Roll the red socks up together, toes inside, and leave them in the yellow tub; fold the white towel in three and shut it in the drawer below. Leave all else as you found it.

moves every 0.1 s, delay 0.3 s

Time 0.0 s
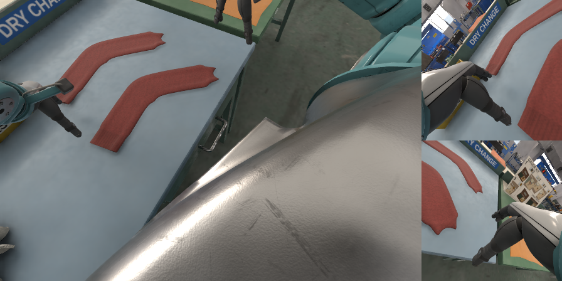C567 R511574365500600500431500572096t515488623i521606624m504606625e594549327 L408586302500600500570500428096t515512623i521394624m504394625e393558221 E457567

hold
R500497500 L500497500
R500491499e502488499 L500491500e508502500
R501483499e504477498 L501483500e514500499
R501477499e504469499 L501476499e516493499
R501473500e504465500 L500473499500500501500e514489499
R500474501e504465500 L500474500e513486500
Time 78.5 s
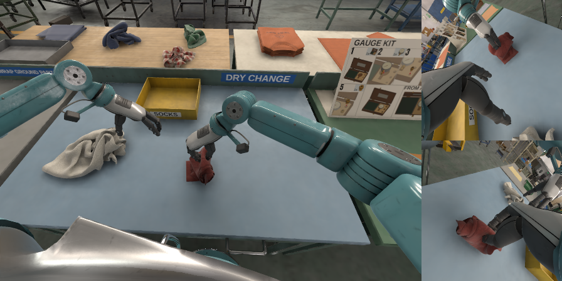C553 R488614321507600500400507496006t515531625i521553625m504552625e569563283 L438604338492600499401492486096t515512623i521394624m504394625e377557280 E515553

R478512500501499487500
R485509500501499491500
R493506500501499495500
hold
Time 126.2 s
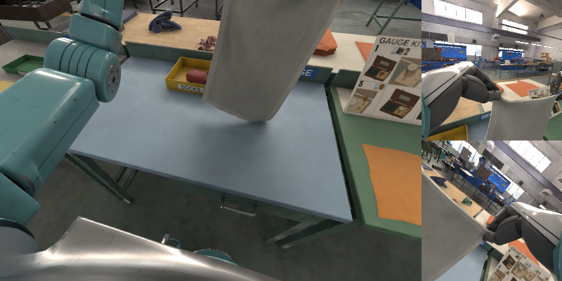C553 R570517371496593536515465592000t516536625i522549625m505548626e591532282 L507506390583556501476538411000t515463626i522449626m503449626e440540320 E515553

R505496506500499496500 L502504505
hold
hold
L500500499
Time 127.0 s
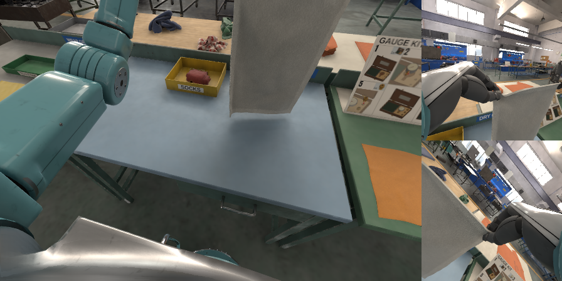C553 R576511378509593536505463593000t516536625i522549625m505548626e585521284 L511512395585553501477538410000t515463626i522449626m503449626e444541320 E515553

hold
hold
hold
hold
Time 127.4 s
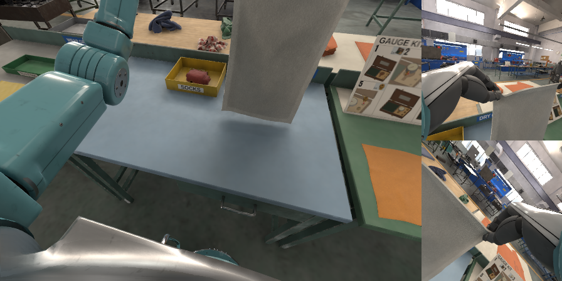C553 R576511378509593536506463593000t516536625i522549625m505548626e585521284 L511512395585553501477538410000t515463626i522449626m503449626e444541320 E515553

hold
hold
hold
hold
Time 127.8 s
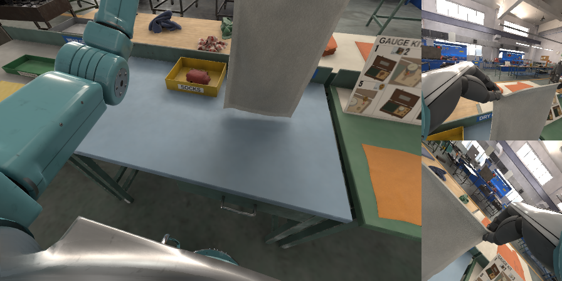C553 R576511378509593536506463593000t516536625i522549625m505548626e586521284 L511512395585553501477538410000t515463626i522449626m503449626e444541320 E515553

hold
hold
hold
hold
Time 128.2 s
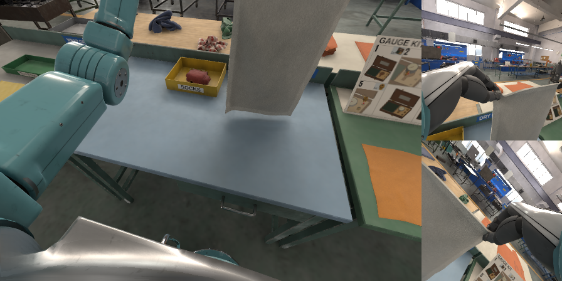C553 R576511378509593536506463593000t516536625i522549625m505548626e586521284 L511512395585553501477538410000t515463626i522449626m503449626e444541320 E515553

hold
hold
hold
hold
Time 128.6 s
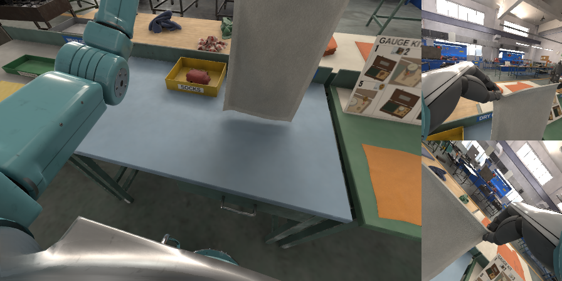C553 R576511378509593536506463593000t516536625i522549625m505548626e586521284 L511512395585553501477538410000t515463626i522449626m503449626e444541320 E515553

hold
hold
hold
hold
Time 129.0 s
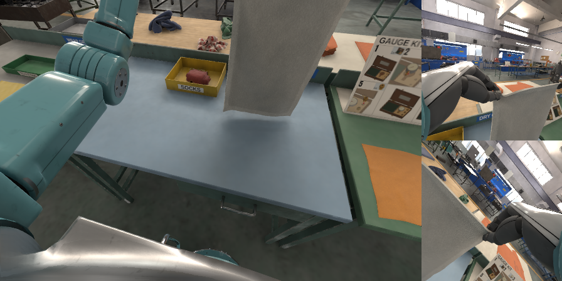C553 R576511378509593536506463593000t516536625i522549625m505548626e586521284 L511512395585553501477538410000t515463626i522449626m503449626e444541320 E515553

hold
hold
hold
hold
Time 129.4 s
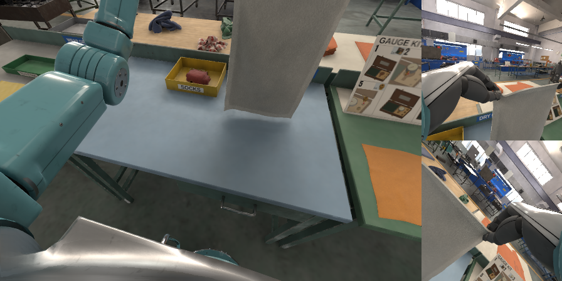C553 R576511378509593536506463593000t516536625i522549625m505548626e586521284 L511512395585553501477538410000t515463626i522449626m503449626e444541320 E515553

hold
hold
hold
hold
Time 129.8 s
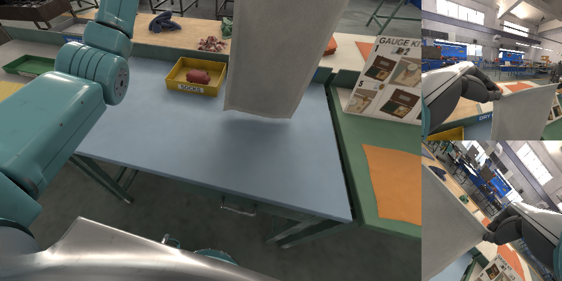C553 R576511378509593536506463593000t516536625i522549625m505548626e586521284 L511512395585553501477538410000t515463626i522449626m503449626e444541320 E515553

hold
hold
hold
R499503498 L499503498
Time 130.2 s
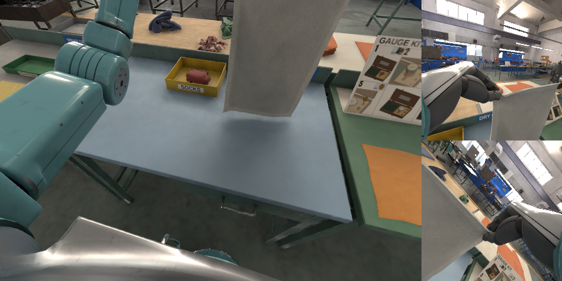C553 R576511378509593536506463593000t516536625i522549625m505548626e586521284 L511512395585553501477538410000t515463626i522449626m503449626e444541320 E515553

R499507494 L499506495500501502500
R498513490 L498512491501502504500
R497517487 L497516487502503505500
R496520484 L496520484501504505500
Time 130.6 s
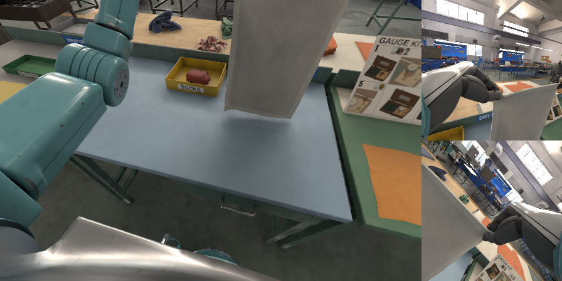C553 R576512378509593536505463593000t516536625i522549625m505548626e586521284 L510513394584554501477538410000t515463626i522449626m503449626e444542320 E515553

R495521482e518521491 L495520482501504505500
R493522477498500500500 L494521477500503505500
R492522472496500501500 L492521472498501504500
R491521467495500501500 L491521467496501503500t501489497i499506498m501503498
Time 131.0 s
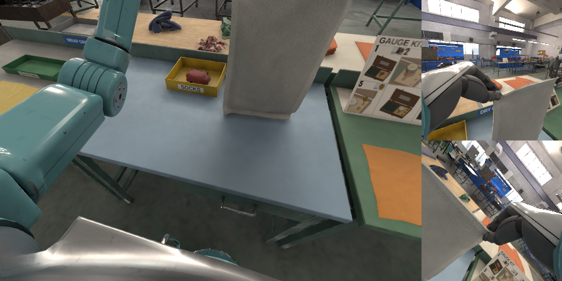C553 R575520372509593536506463593000t516536625i522549625m505548626e591530282 L509520388580559498471537412000t515463626i522449626m503449626e441548319 E515553

R491521464495500502500 L490522464495501502500t501488497i499507498
R491522463494500502500 L490523463494501501500t501487496i499508497
R490523463494499502500 L490524462494500501500t501486496m500504498
R490526463493499502500 L490526462493500502500t501486495i498510496
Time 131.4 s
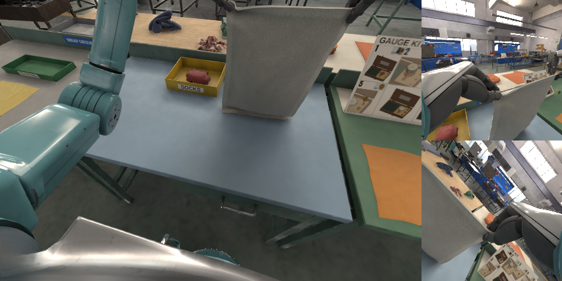C553 R571529359509594532506467594000t516536625i522549625m505548626e598538278 L506529376577564495467533411000t515463626i522449626m504449626e434558316 E515553

R490529462491500502500 L490529462492501502500t501485495m500505497
R490532463490500502500e512511486 L490532463490501502500
R490534463489500503500e518502482 L489535463489501503500
R490535463489500503500e522495479 L490536462489501503500
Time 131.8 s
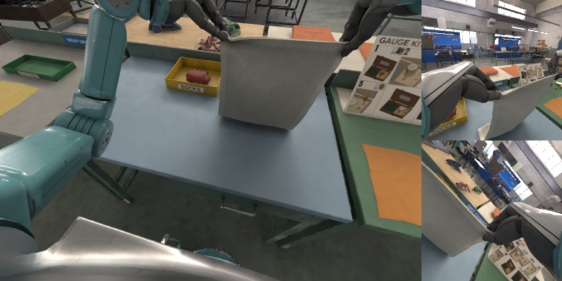C553 R567540343506597524506476597000t516536625i522549625m505548626e603547273 L502540359576564490467524409000t514462626i522448626m504449626e426570309 E515553

R490536462488500503500e522491478 L490536462489500503500
R490536463488500503500e518495480 L490536463489500503500
R490536463489500504500e511505483 L490536463489501503500
R491536464489500504500e509507484 L490536463489501503500t502486496i499509497m501504498
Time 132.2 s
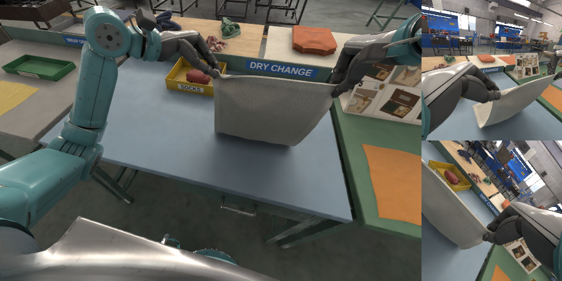C553 R563554327503599510507490599000t516535626i522548625m505547626e610549265 L498554343574564480466509406000t514462626i521448626m503449626e419581300 E515553

R491534465488500503500e509504485 L490535465489500503500t502487496
R491533467488500503500e506506488 L491533467489500503500t502490497i500506498m501503499
R491532469488500503500 L492532468489501504500i500506498
R493532471488500503500 L492532469489501504500
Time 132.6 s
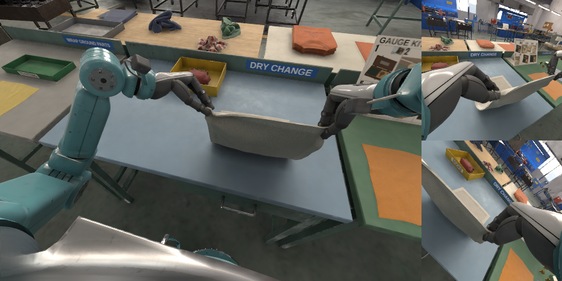C553 R559570310498600494507507600000t516535626i522548625m505547626e617549257 L494570327571563470466493406000t514462626i521449626m504449626e412589287 E515553

R493531471488500503500 L492532470489501503500
R492531470488500503500 L492532470488500503500
R492531470488500503500 L492531470488500503500
R492531472489500504500 L492530471489500503500
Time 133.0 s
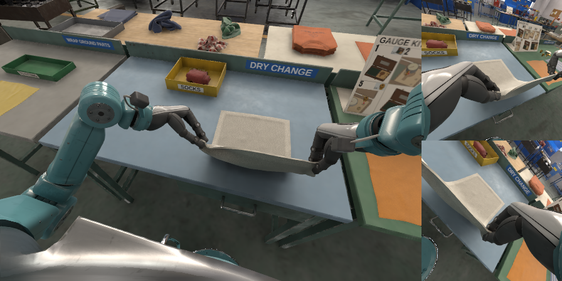C553 R556583296494597476507524597000t516535626i522548625m505547626e619553252 L490583313568561459466477409000t514463626i522450626m504449626e406594274 E515553

R493529474490500503500 L492528473491501503500
R495521480492500502500 L494522480493501503500
R497514487494500501500 L496514487495500502500
R498507494 L498507494497500501500
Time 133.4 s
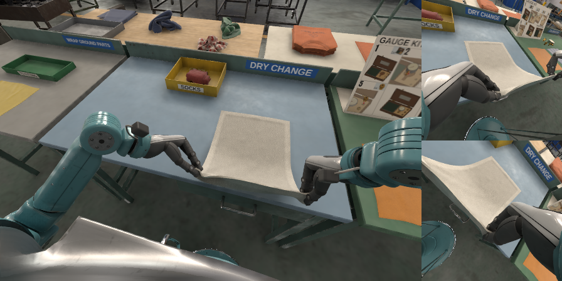C553 R552596283490591461505540592000t516535626i522548625m505547626e619560247 L487596300566555450468461414000t514463626i522450626m504449626e401596260 E515553

hold
hold
hold
hold
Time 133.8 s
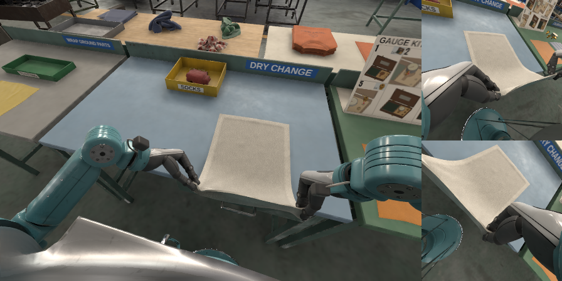C553 R551601278489588454505546589000t516535626i522548625m505547626e619563245 L486601295565554446468455417000t514463626i522450626m504449626e398595253 E515553

hold
R503500508499500501500 L502500507499500500500
R505500517498500501500 L505500515498500500500
R509501530496500501500 L509501528497500501500
R512502540494500502500 L512502538496500501500
R514504547493500502500 L513504544495500501500
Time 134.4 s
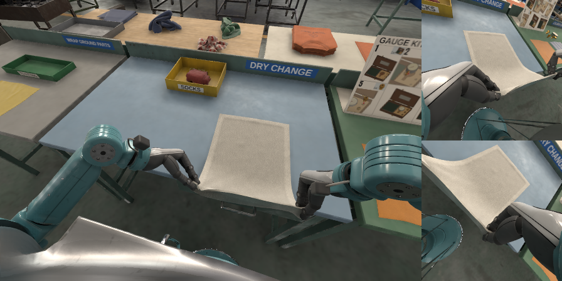C553 R551601279489588454505547588000t516535626i522548625m505547626e619563245 L486601296565553446468454417000t514463626i522450626m504449626e399596255 E515553

R514507549493500502500 L513507546495499502500e527499537
R514513548493500502500 L513512546494499502500t502488497i499506498
R513519547493500502500 L513517545494500502500t502487496
R512522542493500502500 L511521541495500502500t502486496i499507497m500504498
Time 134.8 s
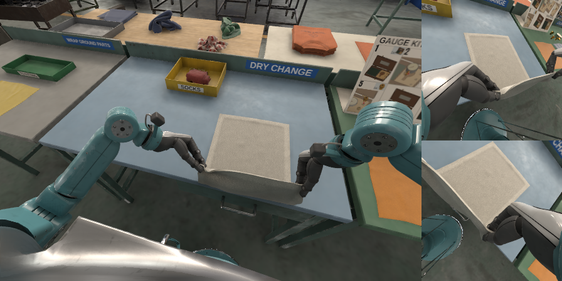C553 R556602295487584447503554584000t516535626i522548625m505547626e615562252 L490602310564551442468449420000t514463626i522450626m504449626e406596269 E515553

R510523537494500501500 L509523537496499502500t502485496i499508497
R508523529496500501500 L507523529497499501500t502484495
R506523522497500501500 L506522522497499501500i498509497
R505522517497500500500 L504521517498499501500
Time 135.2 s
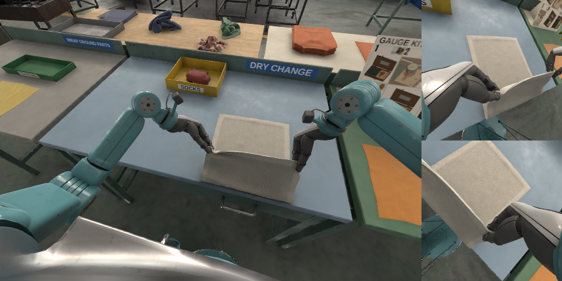C553 R561609314484576437501564577000t516535626i522548625m505547626e606563263 L495609328563547438470441425000t514463626i522450626m504449626e417594283 E515553

R504519514498500500500 L503519513498500501500t502486496
R502514510499500500500 L502515509t502487496i499507497
R502510506 L502509507t502490497i499505498m501503499
R501505503
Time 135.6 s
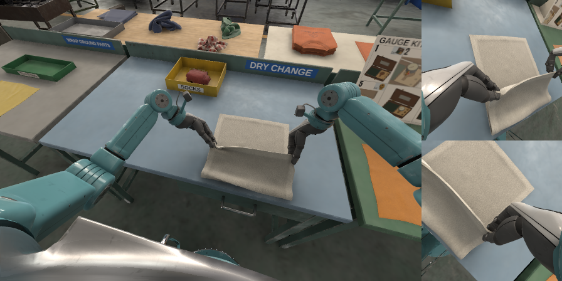C553 R563618324483572432500569573000t516535626i522548625m505547625e597564271 L498618339563545436471437428000t514462626i522450626m504449626e424592289 E515553

L500501501i499505498
L500500500500499500500
hold
hold
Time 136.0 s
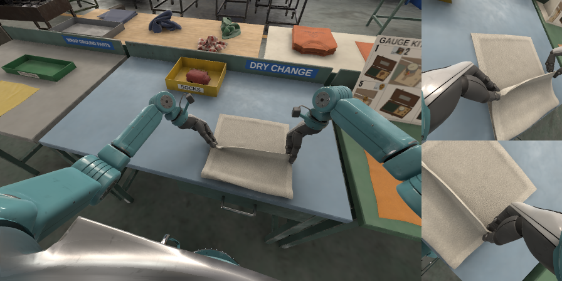C553 R564622327483571432500570572000t516535626i522548625m505547625e593564273 L498622342562544435471436429000t514463626i522450625m504449626e427591291 E515553

hold
L499500500501500500500
R501499501t500512496i499497499m499501499 L499499501503500499500t502493498i499501500m500499499
R502498502t500499499i500511502m499513501 L498498502505500499500t501505499i500489501m499488500
R502497502t500487499i500523501m500521501 L497497502506500499500t501515499i500478501m500477501
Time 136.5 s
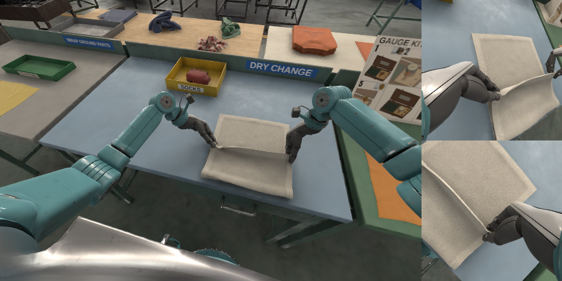C553 R564622327483571432500569572000t516535626i522548625m505547625e593564273 L498622342563544436471436428000t514463626i522451625m504450626e427591291 E515553

R503497502t500484499i499520500m500523501 L497496502507500498500t501518499i499482499m500483499
R503497502t500486499i499518498m500516499 L497495502508500498500i500484499m500487499
R503497504i500510499 L498495503508501499500i500492499m500495499
R503496505501500500500t500498500 L498494505508501500500i500496500
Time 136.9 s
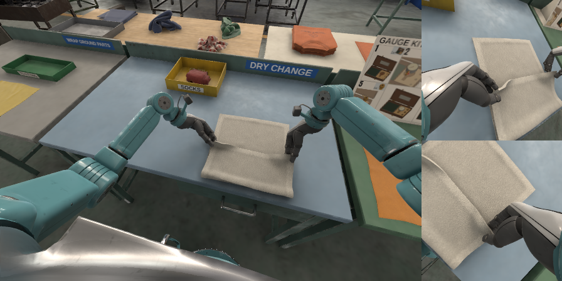C553 R565622328483571432500569572018t515529625i521561627m504562626e593564274 L497622343563548439471442424021t515471625i522436626m504433626e425592290 E515553

R504493509503500499500i500501500 L498492510509502503500
R505490513506500498500 L500489515509504507500
R504488516508500498500 L502487518509505510500
R504489517509500497500 L503488519509505512500
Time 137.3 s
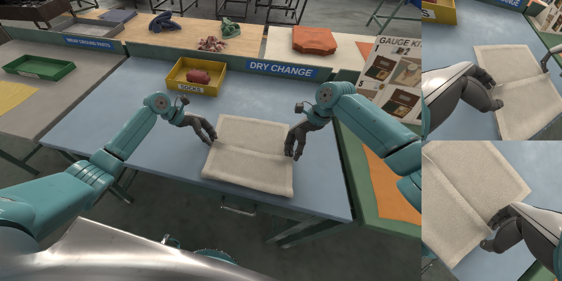C553 R566620330483572432500569573040t515519624i521575626m504574625e592563275 L496620345563555445469452418040t515481624i521426625m504426625e423593288 E515553

R503492516509501497500 L506491517509506513500
R502495514509501497500e505495499 L508494515509506514500
R502497513510502497500 L510497513509506514500
R501499512510502496500 L511499512510505514500
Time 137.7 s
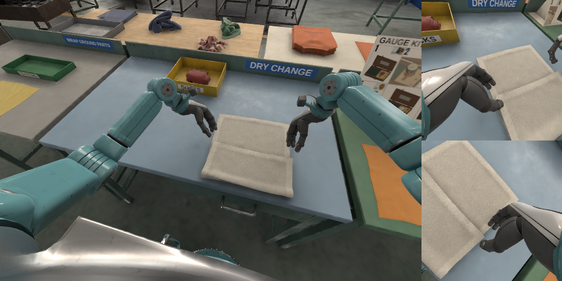C553 R568616337485580441503560580040t515519624i521574626m504574625e593560276 L497615352549570449470458414040t515481624i521426625m504426625e425587295 E515553

R500500511510502496500 L512499512510505514500
R501500511509502497500 L512499512510506513500
R501500511509502497500 L511499512510506513500
R501500512510502496500 L511500511510506514500
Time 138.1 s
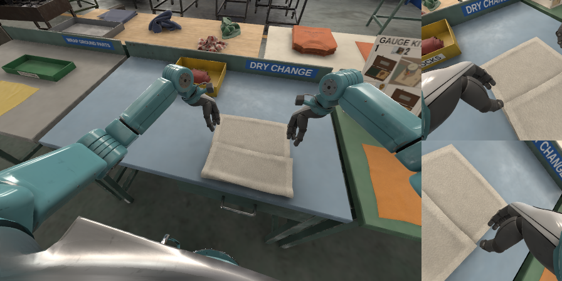C553 R568615342488587452507549587040t515519624i521574626m504574625e595559275 L499615358532583455471463412040t515481624i521426625m504426625e432581303 E515553

R500499511510502496500 L511500511509506514500
R501499510508502497500 L510500510509505512500
R501500508506501498500 L508499507507504509500
R500500505504501498500 L505500505504503506500
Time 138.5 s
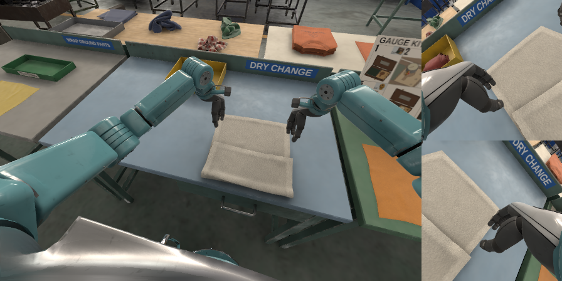C553 R569615348492594467512534593040t515519624i521574626m504574625e596560273 L504615364507594467469470410040t515481624i521426625m504426625e440576307 E515553

R500500502 L502500503502501503500
R500500501501500500500 L501500501
hold
hold
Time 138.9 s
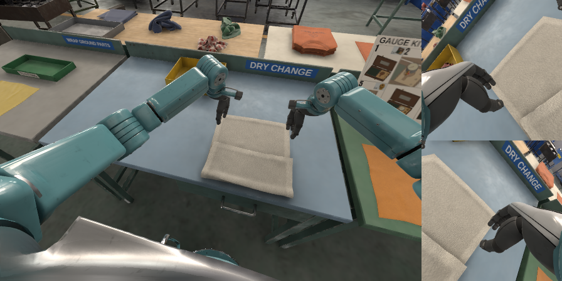C553 R569615351494596474515526595040t515519624i521574626m504574625e597560273 L506615367494596474468474409040t515481624i521426625m504426625e446572310 E515553

hold
hold
R501502504502501499500 L500502503503499499500
R502505510506502498500 L501505508506498499500
R504509518510503497500 L502509515510497498500
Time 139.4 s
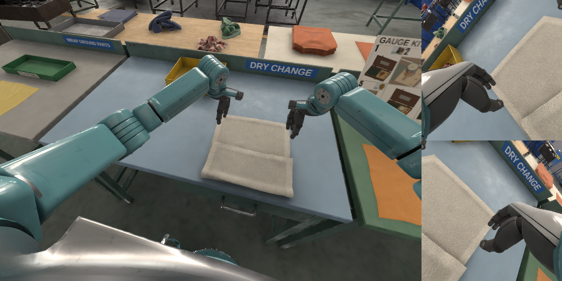C553 R569615351494597475515526595040t515519624i521574626m504574625e597561273 L506615367494597475468474409040t515481624i521426625m504426625e447571310 E515553

R505512525513504496500 L503512520513496497500
R505515527515504496500 L503515521515496496500
R504517524514504496500 L503517520514496496500
R503518516510503497500 L502518513510497498500
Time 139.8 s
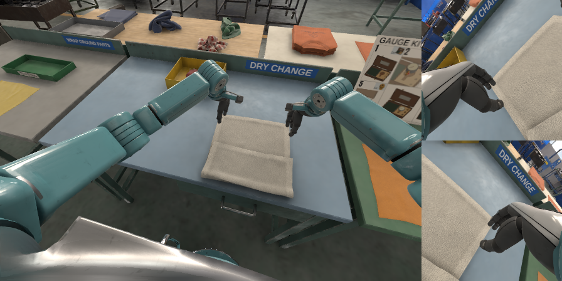C553 R570618357496599485519515597040t515519624i521574626m504574625e596562273 L507618372496599485471485406040t515481624i521426625m504426625e446573309 E515553

R501518510506501498500 L502517507506499499500
R501515504 L501515503
R500510501 L500511501
hold
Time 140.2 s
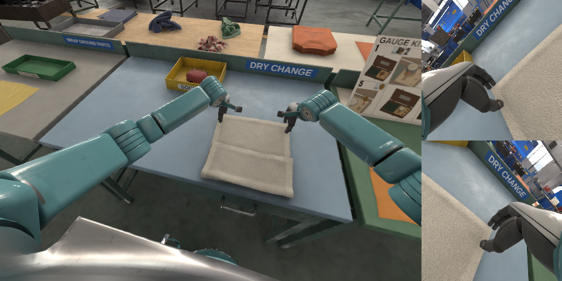C553 R572625367500600502524498597040t515519624i521574626m504574625e591566274 L508625380500600502475502403040t515481624i521426625m504426625e447576306 E515553

R501505500500501500500 Lt501499500
hold
hold
R500505498t500503500i500497500m500498500 L499504500t501497500i500503500m500502500
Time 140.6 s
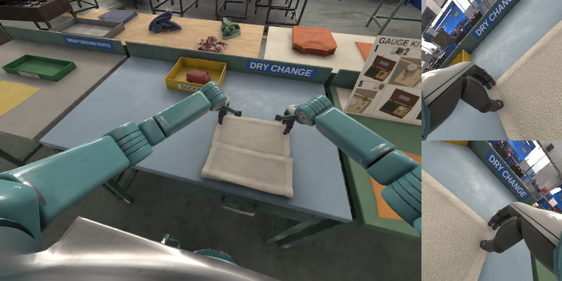C553 R572627368501600503524497597040t515519624i521574626m504574625e589568274 L508627381501600503475504403040t514481624i521426625m504426625e448578306 E515553

R500505497t500505500i500495500m500495500 L499504498t501495500i500505500m500505500
R500505497i500495500 L499504497i500505500
R500505497t501504500i500494500m500495500 L499504497500499500500i500505500m500505500
R500505496t501504500i500494500m500496500 L498504497t501496500i500505500m500505500
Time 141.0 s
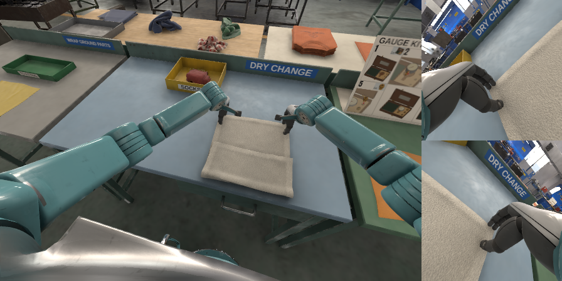C553 R572627368500600503525497597038t514520624i521573626m504573625e589568274 L508627380501600503475503403039t515481624i521427625m504427625e448578306 E515553

R500505496t501504500i500494500m500496500 L498504497i500505500m500505500
R500505496t501503500i500494499m500496500 L498504497t501497500i500506500m500505500
R500505496t500503500i500494499m500496500e504499498 L499504497t501497500i500506500m500505500
R500504496t500503500i500495500m500496500 L499504497t501497501i500506500m500505500
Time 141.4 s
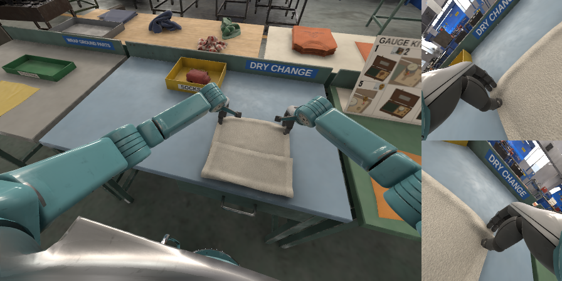C553 R572627366501600503524497597027t515525624i521566626m504567625e590568273 L508627379501600504476504403028t514476624i521433626m504433625e447578305 E515553

R500504497i500496500m500496500 L499504497i500506500m500505500
R500504496t500502500i500496500m500496500 L498504496t501497500i500506499m500505500
R500504496t500502501i500495500m500496500 L498504496t501496500i500507499m500505500
R500504496t500502501i500495500m500496500 L499504496t500496500i500506500m500505500
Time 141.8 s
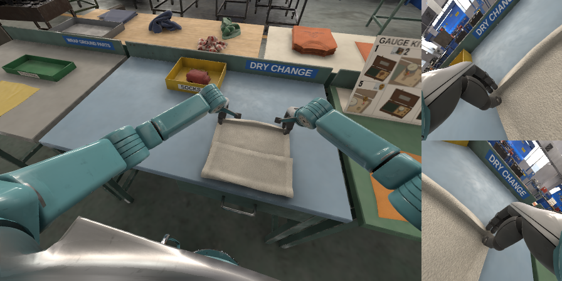C553 R571627365501600504524496597017t515529624i521559625m504562625e592568272 L508627378501600504476504403017t514472624i521440626m504439625e446579305 E515553

R500504496t500502501i500495500m500496500 L499504497i500505500m500505500
Rt500503500i500494499m500496500 Lt501496500i500506499m500505500
Rt500503500i500493499m500495500 L499504498t501496500i500507498m500506499
Rt500504500i500493498m500495500 Lt501495500m500506499
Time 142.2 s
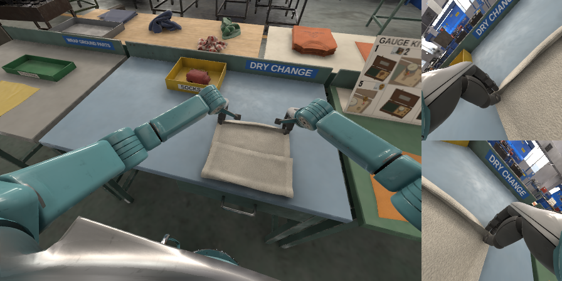C553 R571627364501600504524496597008t515534624i521555626m504557625e593568272 L507627377501600504476504403006t514467624i521446626m504445625e445580304 E515553

Ri500498499m500495500 Lt501498500i500502499m500504499
Rt500502500m500494500 Lt501494498i499505498
R500504497i500497499m500496499 L499503498t501489497i499508497m500504498
R499500495t501506498i499494498m500498498 L498499496t502488497i499510497
